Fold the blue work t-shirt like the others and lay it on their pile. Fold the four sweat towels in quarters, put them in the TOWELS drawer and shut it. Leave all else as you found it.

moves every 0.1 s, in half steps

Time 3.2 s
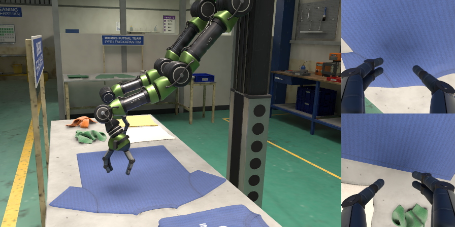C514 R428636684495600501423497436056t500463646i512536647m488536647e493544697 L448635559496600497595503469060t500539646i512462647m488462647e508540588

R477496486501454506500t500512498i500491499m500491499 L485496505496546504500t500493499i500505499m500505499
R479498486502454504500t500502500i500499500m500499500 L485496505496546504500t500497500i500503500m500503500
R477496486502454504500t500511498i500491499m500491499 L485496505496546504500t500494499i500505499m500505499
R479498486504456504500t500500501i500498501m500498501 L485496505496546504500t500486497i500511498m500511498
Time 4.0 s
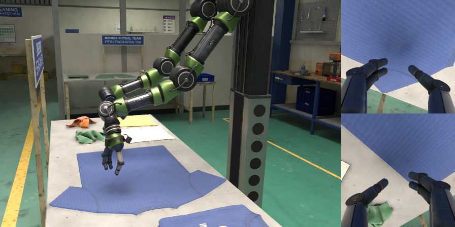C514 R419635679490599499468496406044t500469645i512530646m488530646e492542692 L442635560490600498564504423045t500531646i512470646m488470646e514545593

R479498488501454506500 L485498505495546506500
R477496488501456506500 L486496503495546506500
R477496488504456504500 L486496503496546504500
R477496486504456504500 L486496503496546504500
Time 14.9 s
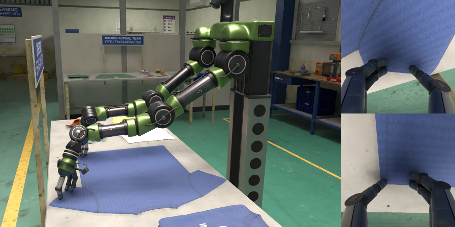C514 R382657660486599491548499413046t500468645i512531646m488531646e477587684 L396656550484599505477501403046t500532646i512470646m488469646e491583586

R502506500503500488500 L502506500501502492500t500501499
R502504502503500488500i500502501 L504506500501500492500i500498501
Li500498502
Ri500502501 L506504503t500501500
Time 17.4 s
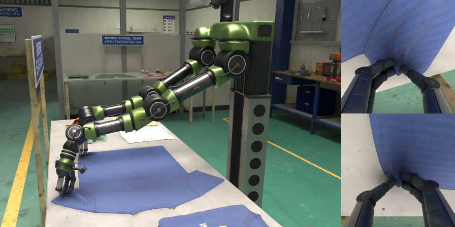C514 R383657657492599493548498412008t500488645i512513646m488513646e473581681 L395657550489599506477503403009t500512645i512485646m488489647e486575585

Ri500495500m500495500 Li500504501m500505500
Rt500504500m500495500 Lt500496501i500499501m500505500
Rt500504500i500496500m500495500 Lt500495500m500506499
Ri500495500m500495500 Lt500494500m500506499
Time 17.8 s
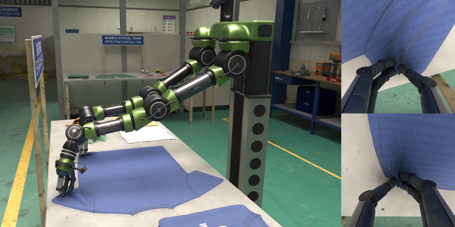C514 R384657656492599493548497412001t500491645i512509646m488509647e473581680 L395656550488599506477503403003t500508646i512485646m488492647e486575585

Rt500504500m500494500 Lt500494499m500507499
Rt500500501i500495500m500494499 Lt500499499
Rt500499500i500495500m500493499 Lt500493497i500505499m500507497
Ri500494500m500493499 Lt500484492i500513496m500515493
R504506502i500494500 Lt500475485i500519492m500521488
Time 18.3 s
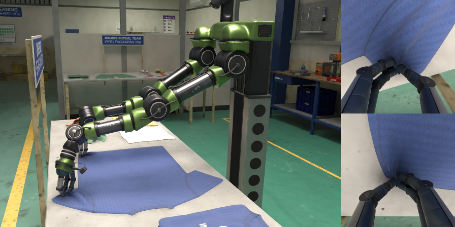C514 R384656656492599493548498413000t500489646i512506647m488505648e473581680 L395656550488599506477503403000t500506646i512487646m488493648e486575585

Rt500507497i500496498m500494497 Lt500474484i500519492m500523487
Rt500518492i500489494m500487493
Rt500527485i500482489m500481488
Rt500528484i500480489m500479488
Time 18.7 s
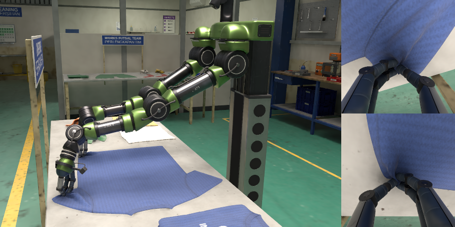C514 R384657656492599493548497412000t500491645i512504646m488503647e473581680 L395657550488599506477503403000t500505645i512491645m488493648e486575585

Rm500479488
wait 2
R506502503 L508496503
R506498503 L510490503500498502500
R508492505500502502500 L512480505500496502500
R510486505 L516470506500492504500
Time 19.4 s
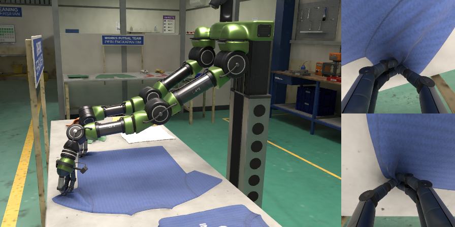C514 R384656656492599493548498412000t500491645i512504646m488503647e474582681 L396656550488599506478503402000t500505645i512491645m488493648e489580585

R512480505498502504500 L517462508500492504500
R514476505498502504500 L523458508500490504500
R515474508 L525452510498490504500
R515472508500502504500 L529450511498488504500
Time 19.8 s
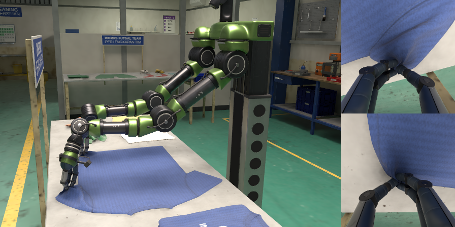C514 R385653657490599492547498412000t500491645i512504646m488503647e478588682 L399649551485599504484502401000t500505645i512491645m488493648e494588587

R519472508500504504500 L533448513498488504500
R521472508500504504500 L537448514500488504500
R523470508498504504500 L543450516500486504500
R525472509498502504500 L547450517500486504500
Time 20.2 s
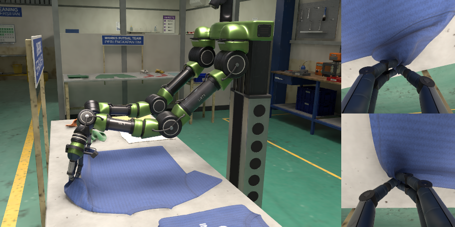C514 R388648658487599492545498411000t500491645i512504646m488503647e482593684 L405640553482598502491501400000t500505645i512491645m488493648e500595590

R527474511498504504500 L548454519500486504500
R529476511500504504500 L550456519498488504500
R529476511500504504500 L552460521498486502500
R531478511500502504500 L554462521500486502500
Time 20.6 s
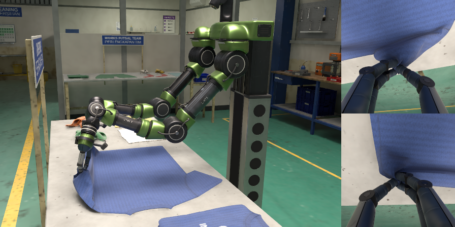C514 R393644659485598491543499410000t500491645i512504646m488503647e487599686 L413633556479598500499500400000t500505645i512491645m488493648e506601592

R531480513498502504500 L556466522500486504500
R533482513498504504500 L560470522500488504500
R533484513497504506500 L562474524498488504500
R535488511500504504500 L564476524498486504500
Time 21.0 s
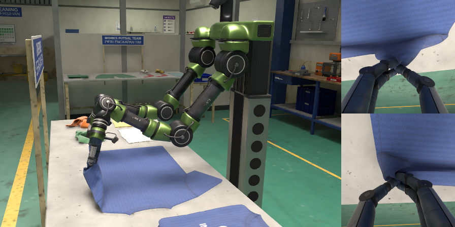C514 R398641661482598490541499409000t500491645i512504646m488503647e492603688 L423627560477597497507499400000t500505645i512492645m488493648e513607595

R535490511500504504500 L564480524500486504500
R535492513500504504500 L564484524500486504500
R535492513 L564490522500486504500
R535494513500502504500 L564494524498488504500
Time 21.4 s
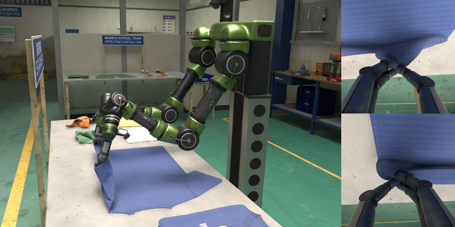C514 R404639663479597490540499408000t500491645i512504646m488503647e497607690 L433625564474596495516499401000t500505645i512492645m488493648e520612597

R533498511498502504500 L560498522498488502500
R529500511498504504500 L554500521500490502500
R525500509 L547502517500490502500
R521500508500502502500 L541504514500492502500
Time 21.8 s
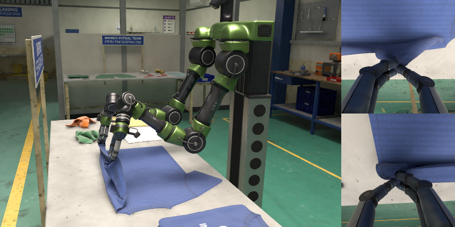C514 R409639665477597490538499407000t500491645i512504646m488503647e502611692 L443625567473596492522498403000t500505645i512492645m488493648e528616600

R520502506500502502500 L533504513500494502500
R516502506 L527504511500494502500
hold
L510500503
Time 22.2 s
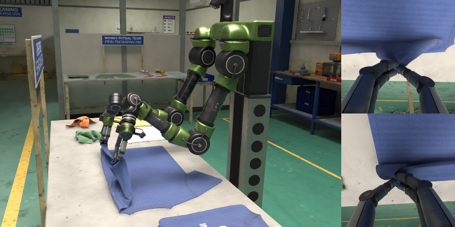C514 R411639666476596490537500407000t500491645i512504646m488503647e505612693 L448625569472596491526499403000t500505645i512492645m488493648e532617601

hold
hold
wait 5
R506500503500500502500 L506500505500498502500
R510502503498500504500 L513504507498498504500
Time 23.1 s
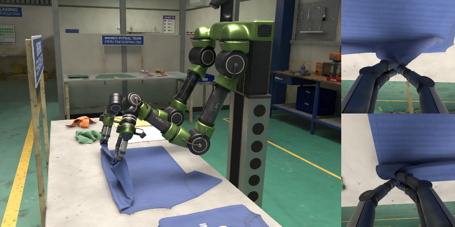C514 R411640666476596490537500407000t500491645i512504646m488503647e505612693 L448626569472595491526499404000t500505645i512492645m488493648e532618601

R514504505497502508500 L521510510497496506500
R515504508497502510500 L527512513497494508500
R517508510497502510500 L533516515497492510500
R519510510497504512500 L538520518497490512500
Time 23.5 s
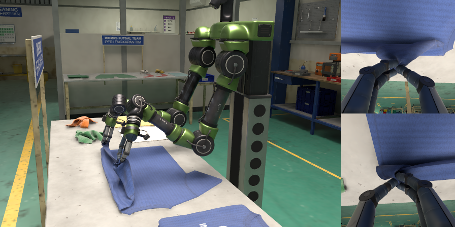C514 R413641667471595488536500407000t500491645i512504646m488503647e509615695 L452628571468594488529498404000t500505645i512492645m488493648e538620602

R523512510495504514500 L540526520497488514500
R525512511495504514500 L542528520496488516500
R525514511495502514500 L542530518496488516500
R523516508495504514500 L544530518497490514500
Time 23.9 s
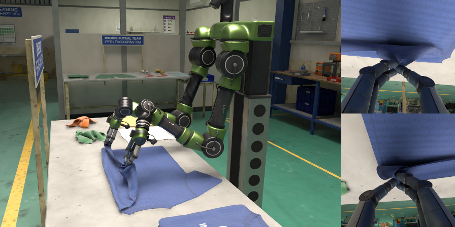C514 R417643668463592487534500406000t500491645i512504646m488503647e516618698 L458632574461591484536499407000t500505645i512492645m488493648e550623604

R523518508495504514500 L544532518497488514500
R525518509495504514500 L543534516495488514500
R525518509497502514500 L543536516495490512500
R525518509497502514500 L543536516495492510500
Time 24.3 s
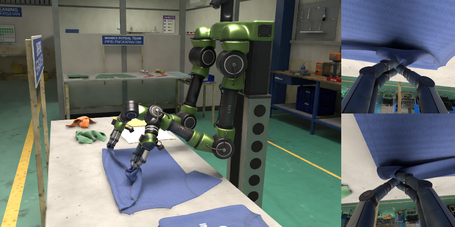C514 R421646670456588485532500405000t500491645i512504646m488503647e524621702 L465638576455587479542500409000t500505645i512492645m488493648e562624605

R525520509497502512500 L543538516497492508500
R525522511497504512500 L541540514497492508500
R523522508497504510500 L541542514497492508500
R523524508497502510500 L539542514495492508500
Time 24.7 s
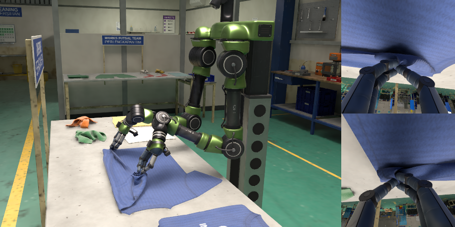C514 R425650671449585484530500405000t500491645i512504646m488503647e531623705 L472645579452584475547500412000t500505645i512492644m488493648e573624605

R520522506497502510500 L535540513495492506500
R520520506497502508500 L531536511497494506500
R514514505497502508500 L525528509498494504500
R512512505 L520522506500496504500
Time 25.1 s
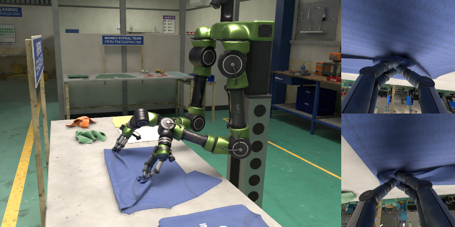C514 R427653672445582483529500404000t500491645i512504646m488503647e536623708 L478652581450582471550500414000t500505645i512492644m488493648e581623604

R508508503
L506506503
L504502502
hold
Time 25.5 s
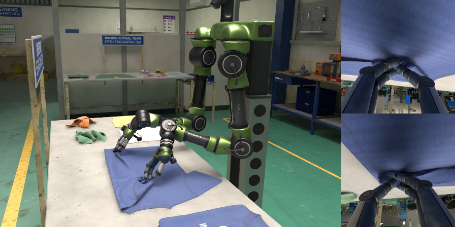C514 R428654672444581483529500404000t500491645i512504646m488503647e537624709 L479653581450581470551500414000t500505645i512492644m488493648e582623603

hold
hold
R498494500 L494486497500502498500
R492490499500500498500 L485474492500504498500
R486484497500498496500 L473458489500506496500
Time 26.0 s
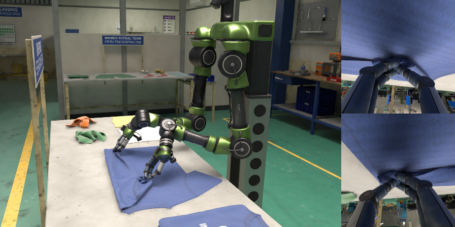C514 R428654672444581483529500404000t500491645i512504646m488503647e537623708 L478652581450582471550500414000t500505645i512492644m488493648e581623604

R480480494501498492500 L465450485503508494500
R475476491503498492500 L456440482503510492500
R471474489503498490500 L446434477505512490500
R467472489503498490500 L438432476505514490500
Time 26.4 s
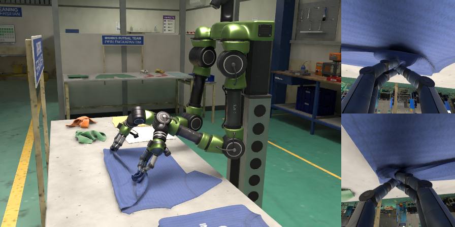C514 R424650671448584484530500405000t500491645i512504646m488503647e531623705 L471643578452584475545500411000t500505645i512492644m488493648e571624605

R465472489503498488500 L434436473505516490500
R463472488505496488500 L432444471505516490500
R463474486505496488500 L430452471505516488500
R461474486505496486500 L427460469503516488500
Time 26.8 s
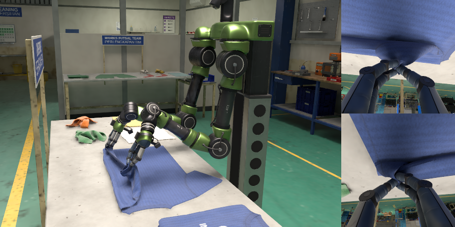C514 R417646669455588485532500405000t500491645i512504646m488503647e521620700 L459633573456588483537500407000t500505645i512492645m488493648e554623604

R459474486505496486500 L425464468503518486500
R455474486505496486500 L421468468503518486500
R455478486503496486500 L421472468503518486500
R455482486503496486500 L421480468503518486500
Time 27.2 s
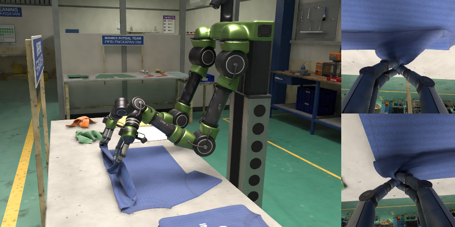C514 R410642666463592487534500406000t500491645i512504646m488503647e510615695 L445628568462592489527499404000t500505645i512492645m488493648e536619601

R457488486505496486500 L423486468503518488500
R459496486505496488500 L429498471503516488500
R461502486505496490500 L434508473503512490500
R465506489503496492500 L442516478501510492500
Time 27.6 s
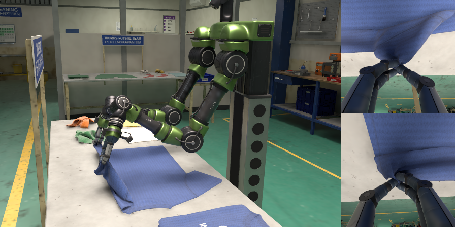C514 R402641663470595488537500407000t500491645i512504646m488503647e500610691 L432627562469595495517500401000t500505645i512492645m488493648e523613597

R471508489503496492500 L452520481501508494500
R477510492 L463520484500506496500
R482508494500498496500 L471518489500506496500
R490506497500498498500 L484512494
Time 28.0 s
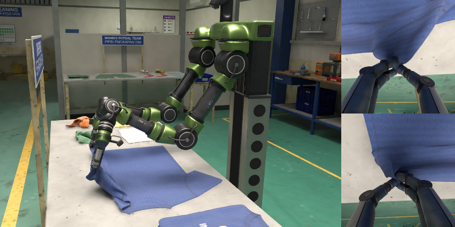C514 R397643662474596489538500408000t500491645i512504646m488503647e495606689 L425631559473596496513500401000t500505645i512492645m488493648e517609595

hold
hold
L502498502
R502498502
hold
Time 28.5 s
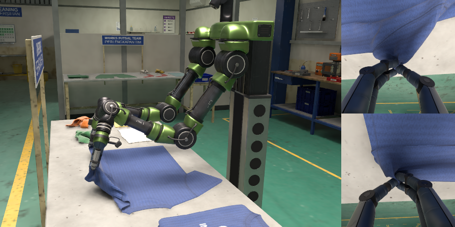C514 R397644661475596489539500408000t500491645i512504646m488503647e494605689 L423632559473596497512500401000t500505645i512492645m488493648e516609595

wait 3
R500498502
hold
hold
L502498500
hold
hold
R500498500 L494492499
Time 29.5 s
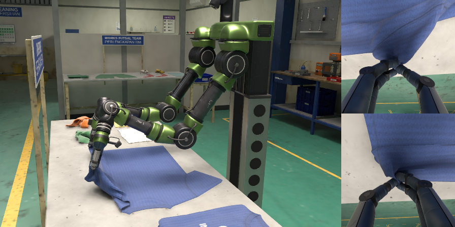C514 R396644662475596489539500408000t500491645i512504646m488503647e494605689 L423632559473596497512500401000t500505645i512492645m488493648e516609595

R496498500 L484486498
R492498497 L474478497500502500500
R488498497 L468474497500504500500
R486496497 L466472497
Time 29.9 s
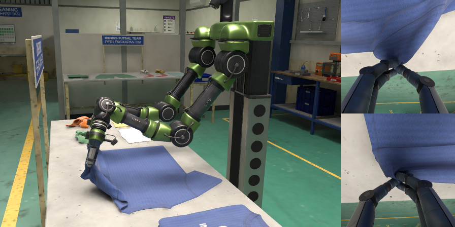C514 R395644661475596489539500408000t500491645i512504646m488503647e493604688 L419629558473596497511500401000t500505645i512492645m488493648e512606594

R486496497 L466472495500504500500
R490496497 L470474495
R492496497 L474478495
L484486498500502502500
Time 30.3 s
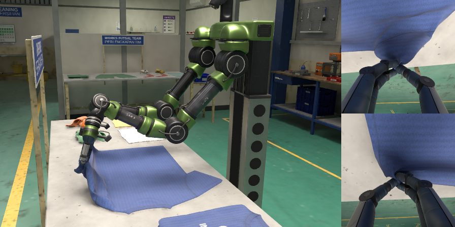C514 R393643660475596489539500408000t500491645i512504646m488503647e491602687 L413625557473596498509500400000t500505645i512492645m488493648e507602593

R498498500
hold
hold
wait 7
R508498503500500502500 L512498503500498500500
